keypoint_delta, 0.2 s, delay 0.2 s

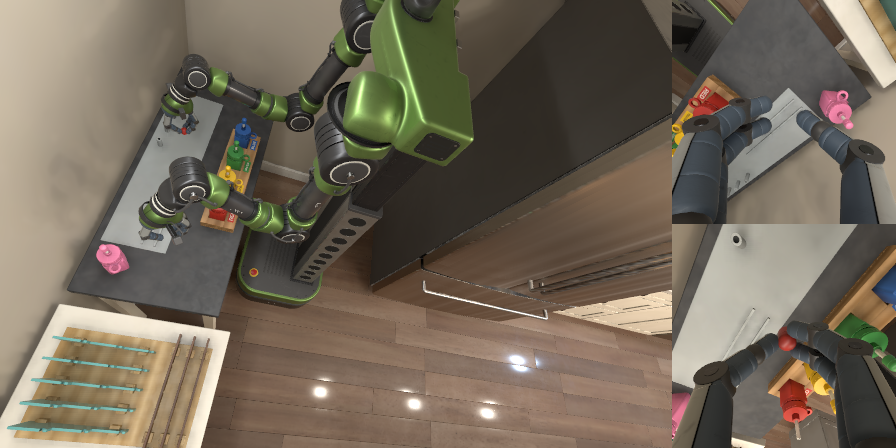R -214 964 752, 5 100 4, 83 -6 55, 7, tips 0 -12 145, 12 11 146, -12 12 146. L -162 859 330, 0 100 0, -85 0 -53, 22, tips 0 21 145, 12 -19 146, -12 -19 147. Base. Camera 2012, 30 85 43, 94 -33 0

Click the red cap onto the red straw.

R580500389507500501489501501t500508497i500493497m500494498 L500500500t500500500i500500500m500500500 B500500500
